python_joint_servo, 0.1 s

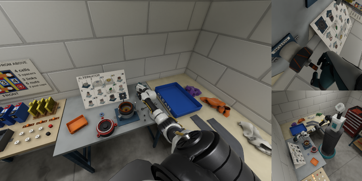R joints 22 28 62 37 -8 -101, 625 -553 137, 65 -74 -16, 74 67 -11, 13, tips 18 27 106, 17 67 108, 6 43 74, -10 40 64, -21 38 58. Torso joints 443. Base. Head -37 41. Camera 59 -56 733, 60 -45 -66, -60 -80 0
arm.servo_j([0.384, 0.488, 1.075, 0.644, -0.138, -1.765])
arm.gripper.move(0.013)
arm.move_thumb(0.018, 0.027, 0.106)
arm.move_index(0.017, 0.067, 0.108)
arm.move_middle(0.006, 0.043, 0.074)
arm.move_ring(-0.010, 0.040, 0.064)
arm.move_little(-0.021, 0.038, 0.058)
torso.move(0.443)
base.move(0.000, 0.000, 0.000)
head.move(-0.647, 0.722)

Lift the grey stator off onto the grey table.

arm.servo_j([0.366, 0.500, 1.132, 0.499, -0.172, -1.603])
arm.move_thumb(0.017, 0.028, 0.106)
arm.move_index(0.018, 0.067, 0.107)
arm.move_middle(0.006, 0.043, 0.073)
arm.move_ring(-0.010, 0.040, 0.065)
arm.move_little(-0.020, 0.038, 0.059)
